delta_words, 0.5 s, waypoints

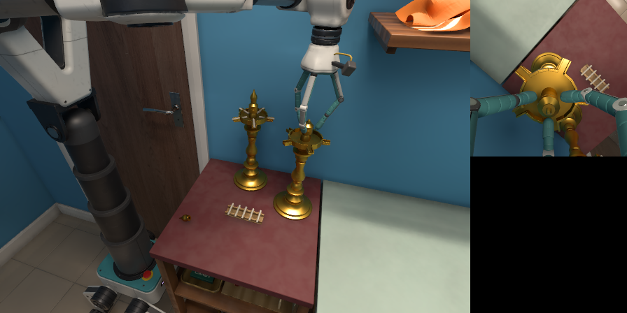R 192 323 570, 0 100 0, -100 0 8, 36, tips 0 -25 200, 21 12 199, -21 12 199. Camera 638, 0 60 80, 100 1 0

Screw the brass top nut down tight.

R right 0 ccw 34 open 1t500500500i500500500m501500500
